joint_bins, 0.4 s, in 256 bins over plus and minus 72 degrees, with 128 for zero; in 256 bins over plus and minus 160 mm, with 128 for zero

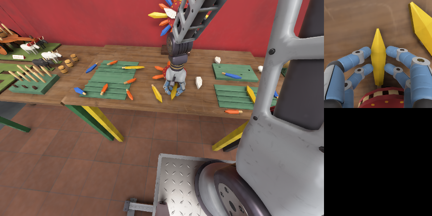R joints -23 24 121 -2 36 -56, 729 171 857, 1 -2 -100, 16 99 -2, 25, tips 19 -19 146, 18 22 147, -18 20 147, -18 -17 147. Torso joints 339. Base. Camera 306 197 1299, 56 6 -83, 10 -100 0

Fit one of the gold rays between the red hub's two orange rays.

127 125 131 128 128 129 0 128 140 122 128 112 119 128 111 119 128 144 119 128 128 128 128
